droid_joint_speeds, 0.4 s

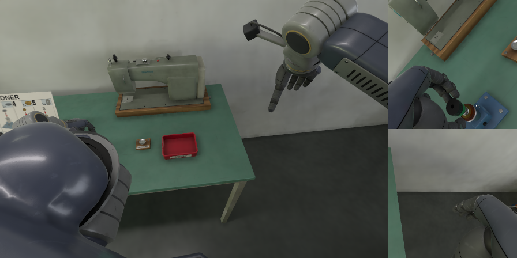R joints -1 106 -82 72 67 -92 71, 539 83 444, 0 0 -100, 100 0 0, 96, tips 15 -12 123, 21 106 124, 4 106 125, -13 107 122, -28 104 102. L joints -58 -59 99 69 79 -55 -37, 225 683 135, -1 0 -100, -91 -41 1, 31, tips 15 -24 124, 24 -70 125, 6 -70 125, -10 -40 66, -22 -39 60. Torso joints 693. Camera 96 48 751, 53 38 -76, 58 -82 0

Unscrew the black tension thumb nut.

[0.00, 0.00, 0.00, 0.01, 0.00, 0.00, 0.00, 0.00, 0.000, 0.000, 0.000, 0.000, 0.000, 0.000, 0.000, 0.000, 0.000, 0.000, 0.000, 0.000, 0.000, 0.000, 0.000, -0.74, -0.22, 0.53, -1.23, 0.55, -1.11, -2.20, 0.90, 0.000, -0.027, 0.000, 0.000, 0.030, 0.000, 0.000, 0.030, 0.000, 0.000, 0.000, 0.000, 0.000, 0.000, 0.000, 0.001]
